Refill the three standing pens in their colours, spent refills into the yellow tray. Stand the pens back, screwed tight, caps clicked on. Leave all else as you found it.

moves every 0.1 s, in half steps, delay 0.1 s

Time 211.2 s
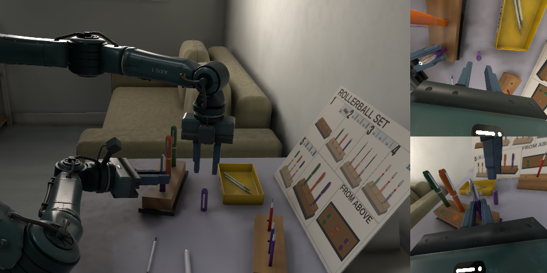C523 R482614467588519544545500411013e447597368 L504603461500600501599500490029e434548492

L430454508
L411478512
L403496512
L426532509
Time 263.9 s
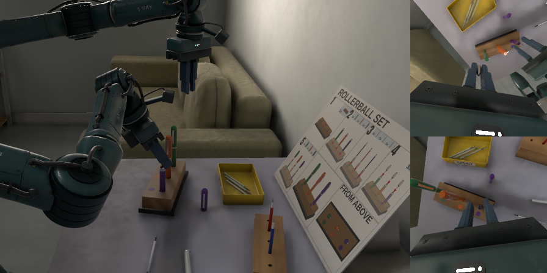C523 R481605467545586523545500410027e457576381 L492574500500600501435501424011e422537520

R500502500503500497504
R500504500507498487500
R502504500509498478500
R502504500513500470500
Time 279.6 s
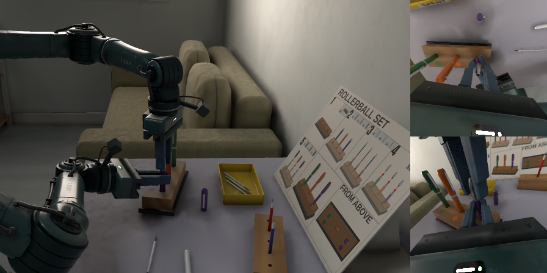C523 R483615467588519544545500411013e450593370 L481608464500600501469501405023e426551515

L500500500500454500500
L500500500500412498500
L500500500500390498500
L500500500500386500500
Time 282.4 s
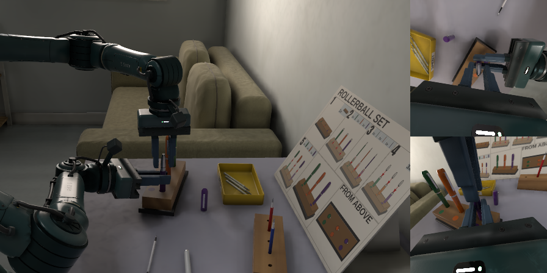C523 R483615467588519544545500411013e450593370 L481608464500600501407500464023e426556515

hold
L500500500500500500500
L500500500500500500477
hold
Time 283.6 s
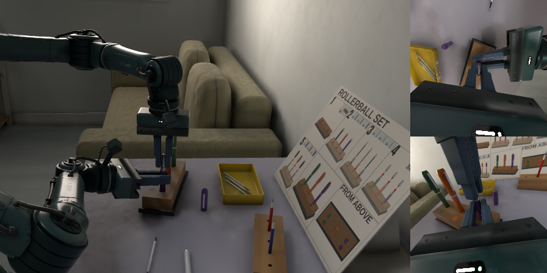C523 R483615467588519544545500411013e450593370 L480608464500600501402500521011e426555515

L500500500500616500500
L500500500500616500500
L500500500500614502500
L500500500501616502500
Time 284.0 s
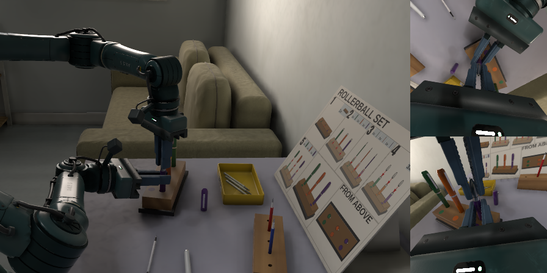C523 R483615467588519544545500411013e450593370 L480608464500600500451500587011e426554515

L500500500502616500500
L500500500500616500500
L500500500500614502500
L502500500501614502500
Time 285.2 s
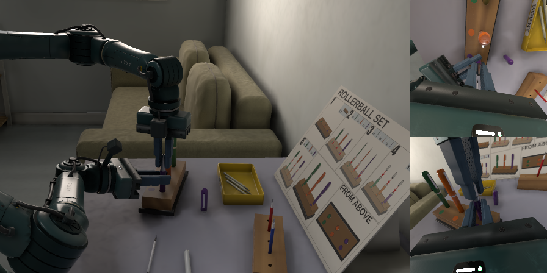C523 R483615467588518544545501411013e450593370 L481608464500600501591501459011e426552515

L500500498500616502500
L500500498500616502500
L500500500500614502500
L500500500500614502500
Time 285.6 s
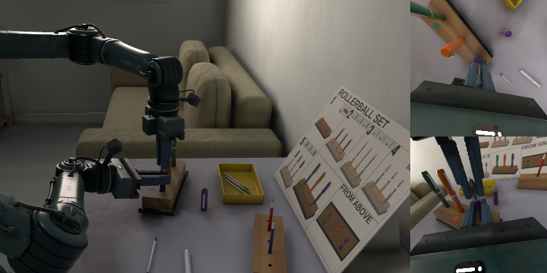C523 R483615467588519544545501411013e450593370 L481608464500600501530501405011e426551515

L500500500500608502500
L500500500500570500500
hold
L500500500502504500500
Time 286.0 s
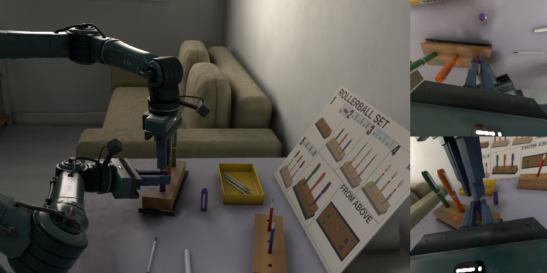C523 R483615467588519544545501411013e450593370 L481608464500600500470500405011e426551516

hold
L500500500502500500512
hold
hold
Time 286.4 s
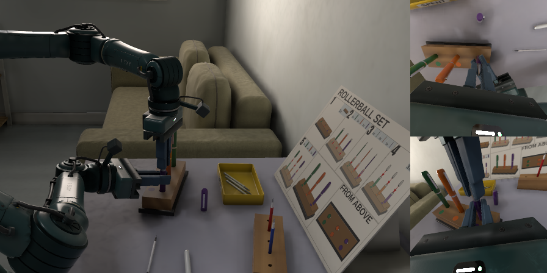C523 R483615467588519544545500411013e450593370 L481608464500600501469501405017e426551515

hold
L500500500500492500500
L500500500500454500500
L500500500500412500500
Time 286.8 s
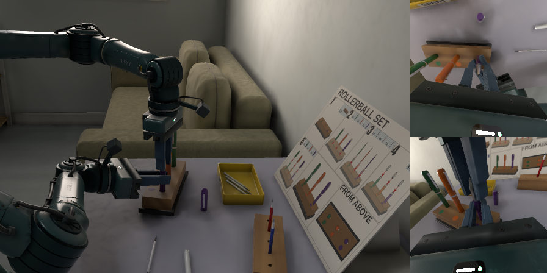C523 R483615467588519544545500411013e450593370 L481608464500600501475501403023e426551515

L500500500500390498500
L500500500500384498500
L498500500500384498500
L500500500500384500500
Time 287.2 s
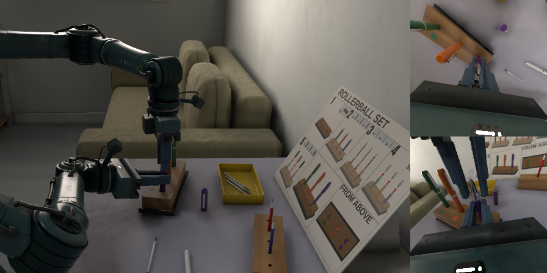C523 R483615467588519544545500411013e450593370 L481608464500600501551501414023e426552515

L500500500500386500500
L500500500500386500500
L500500500500384498500e500494502
L500500500500384498500
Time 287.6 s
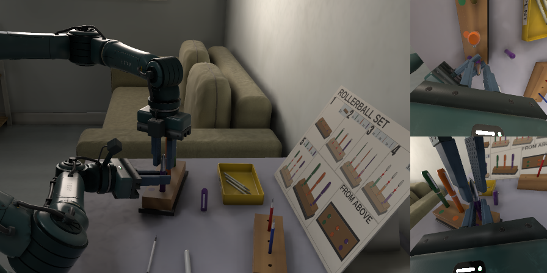C523 R483615467588519544545500411013e450593370 L481608464499600501598501480023e426552515

L500498500500384498500
L500500498500386500500
L500500498500386500500
L498500500500384500500
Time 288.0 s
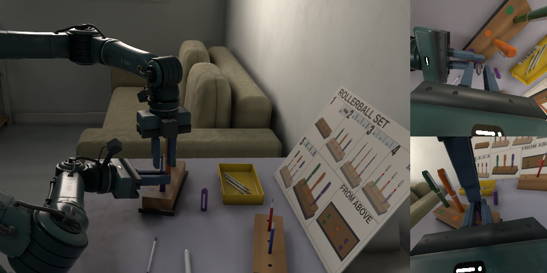C523 R483615467588519544545500411013e450593370 L481608464500600501581500559023e426552515

L500500500502384499500
L500500500502386499500
L500500500500386498500
L500500500500384498500
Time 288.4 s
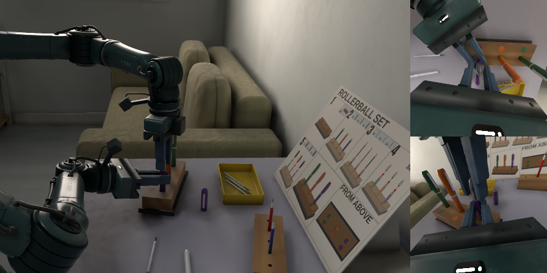C523 R483615467588519544545500411013e450593370 L481608464500600501510499599023e426553515

L500500500500384500500
L500500498500386500500
L500500500500384498500
L500500500500384498500
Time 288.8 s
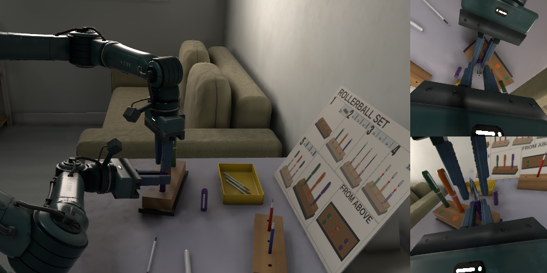C523 R483615467588519544545500411013e450593370 L481608464500600501433499574023e426554515

L500500500500386500500
L500500500500386500500
L500500500502384500500
L500500500502392499500
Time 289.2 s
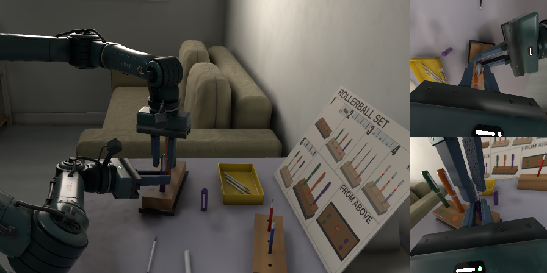C523 R483615467588519544545500411013e450593370 L481608464500600501400500500023e426555515

L500500500500432498500
L500500500500474500500
L500500500
hold
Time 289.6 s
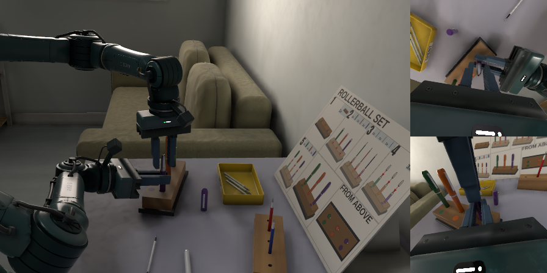C523 R483615467588519544545500411013e450593370 L481608464500600501409500459023e426555515

hold
L500500500500500500477
hold
hold
hold
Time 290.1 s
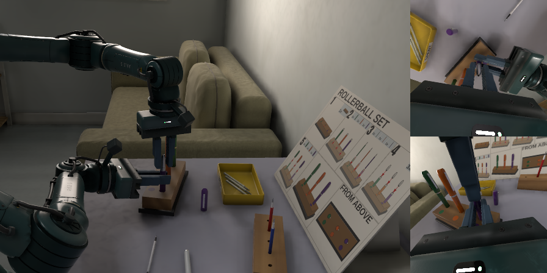C523 R483615467588519544545500411013e450593370 L480608464500600501409500459012e426555515

hold
hold
L500500500500524500500
L500500500500568500500
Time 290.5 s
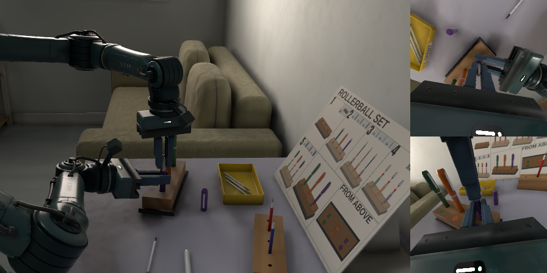C523 R483615467588519544545500411013e450593370 L480608464499600501406500465011e426555515

L500500500500600500500
L500500500500610500500
L500500500500612502500
L502500500500612502500
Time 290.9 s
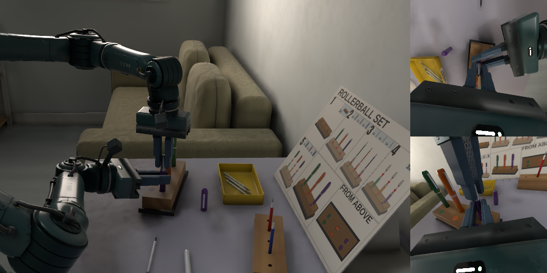C523 R483615467588519544545500411013e450593370 L480608464500600501408499539011e426554515

L502500500500612502500
L500500500500612500500
L500500500500612500500
L500500500500612502500
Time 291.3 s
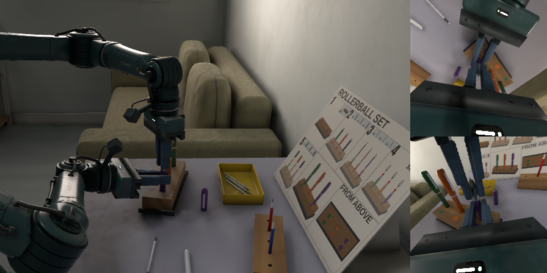C523 R483615467588519544545501411013e450593370 L480608464500600501466499594011e426554515

L502500500500612502500
L502500500500612500500
L500500500500612500500
L500500500502612500500
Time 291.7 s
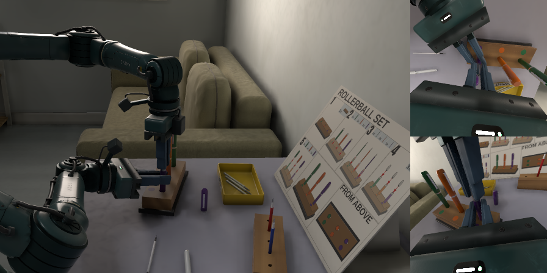C523 R483615467588519544545501411013e450593370 L480608464500600500545500590011e426553516

L500500498502612500500
L500500498502612500500
L500500500500612500500
L500500500500614502500
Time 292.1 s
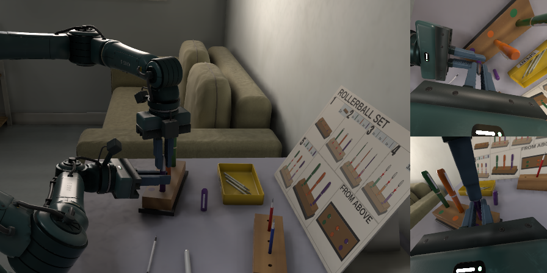C523 R483615467588518544544500410013e449593370 L480609464500600501596500530011e426552515

L502500500500588502500
L502500500500546500500
hold
hold
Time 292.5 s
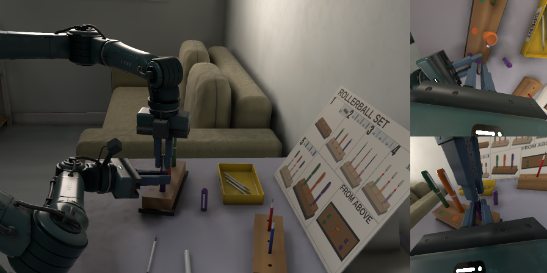C523 R483615467588519544544500410013e450593370 L480609464499600501599501489011e426552515

L502500500500500500521
hold
L500500500
hold
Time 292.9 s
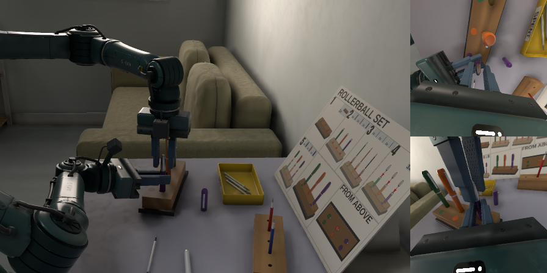C523 R483615467588519544545500411013e450593370 L481609464499600501599501489032e426552515

R500500498498500500510 L500496500
L500476500
L504454499
L523444497
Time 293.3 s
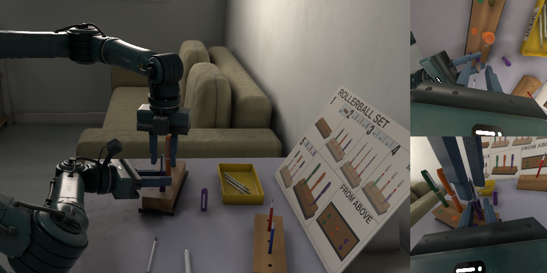C523 R483615467588519544545499411023e450592369 L481604464500600501599501489032e426550515

L547450495
L572470490
L589496490
L587528490
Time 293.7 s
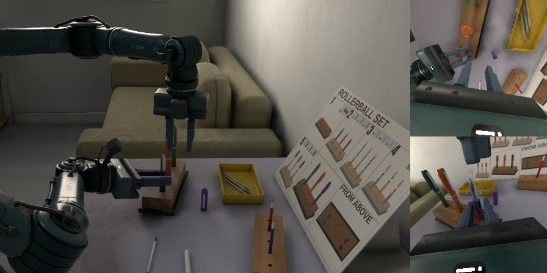C523 R483615467588519544545499411023e450592370 L495597462499600501599501489032e432546502

L572552490
L546574497
L523586499
L508578502
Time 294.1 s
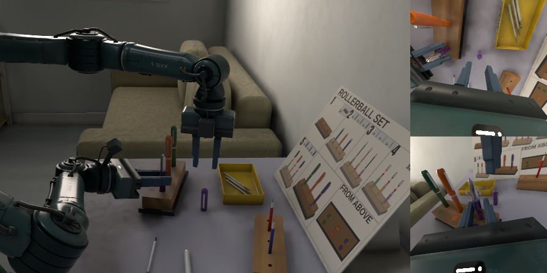C523 R483615467588519544545499411023e450592370 L505610461499600501599501489032e435552486

L502554500
L500526500
L500510500
hold
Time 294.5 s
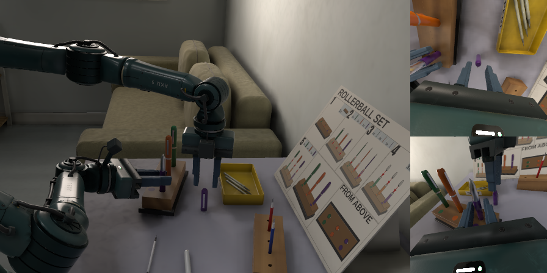C523 R483615467588519544545499411023e450592370 L505618461500600501599500489032e435556485

hold
hold
L500524500
L498550500
L498560500
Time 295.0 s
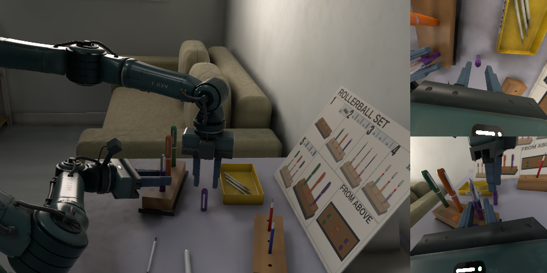C523 R483614467588519544545499411023e450592370 L505621461500600501599500489032e434558484

L500550498
L499530498
hold
hold
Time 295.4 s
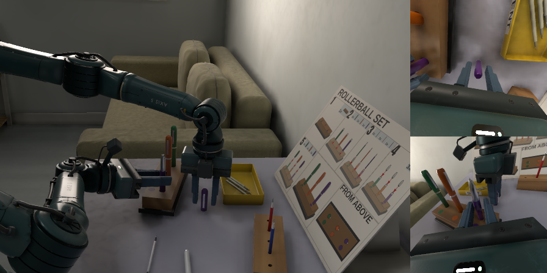C523 R483615467588519544545499411023e450592370 L505630461500600501599500489032e434562481

hold
L500498500500498500468
hold
hold
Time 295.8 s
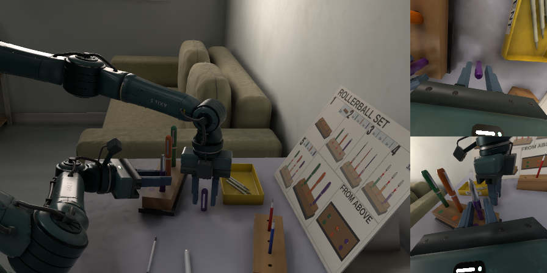C523 R483615467588519544545499411023e450592370 L505630461500600501599500490021e434562481

hold
hold
hold
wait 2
L502474500
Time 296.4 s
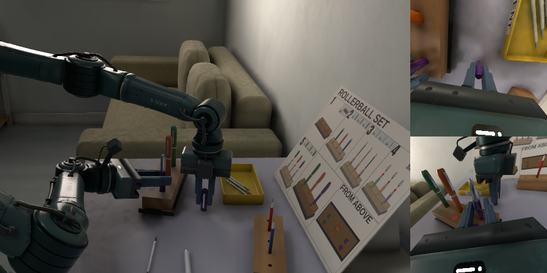C523 R483615467588519544545499411023e450592370 L505630461500600501600500490015e434562481

L502446500
L500418500
L500404500
L500394500
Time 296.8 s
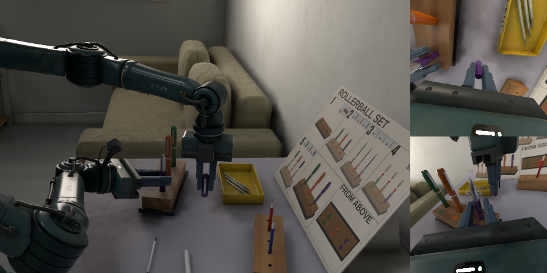C523 R483615467588519544545499411023e450592370 L505614461500600501600500490015e435554486

L494396499
L477402501
L456414504
L432440509
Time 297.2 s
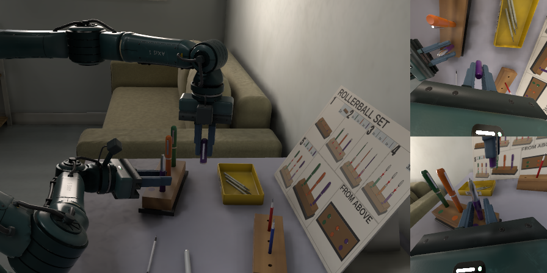C523 R483615467588519544545499411023e450592370 L501594461500600501600500490015e433544495

L415466511
L411490510
L420504508
L450520505
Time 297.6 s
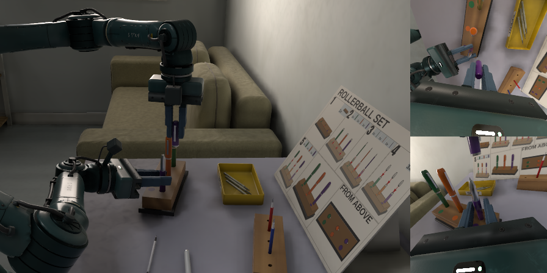C523 R483615467588519544545499411023e450592370 L483590463500600501600500490015e427542513

L479528501
L496524499
hold
hold
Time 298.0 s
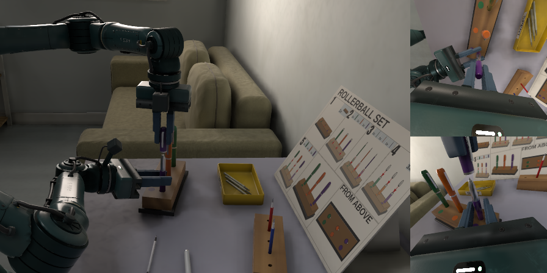C523 R483615467588519544545499411023e450592370 L480594463499600501600501490015e426545515

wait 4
L500508502
L500516502
L500520502
L500520500
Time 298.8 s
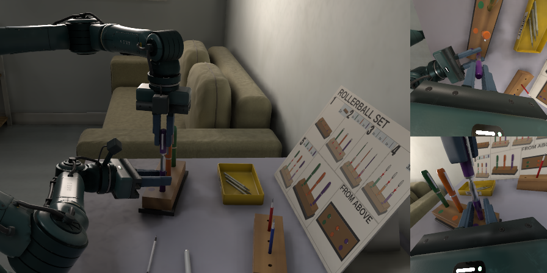C523 R483615467588519544545499411023e450592370 L480596464499600501600501490015e426546515

L500520500
L500518500
hold
L500502500
